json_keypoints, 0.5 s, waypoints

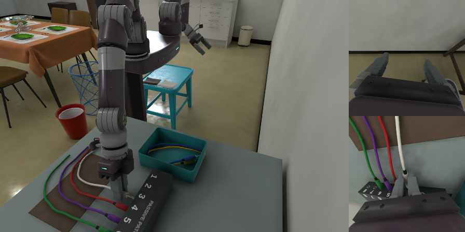R 275 -660 31, 15 -30 -94, 0 95 -30, 13. L 208 462 101, 79 -4 -61, -14 -98 -11, 94. Base. Camera 552 -912 559, -31 74 -59, 92 39 0
{"right": {"points": [256.8, -624.3, 144.3, 275.4, -675.5, 36.2, 275.2, -644.5, 26.4]}, "left": {"points": [113.6, 467.6, 174.3, 200.2, 406.3, 94.4, 216.1, 518.5, 106.8]}, "base": [0.0, 0.0, 0.000]}

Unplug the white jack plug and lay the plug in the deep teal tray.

{"right": {"points": [229.2, -621.9, 231.9, 248.9, -668.6, 122.7, 249.2, -649.2, 116.3]}, "left": {"points": [113.1, 467.9, 174.3, 199.7, 406.5, 94.4, 215.6, 518.7, 106.8]}, "base": [-0.4, -0.1, 0.000]}
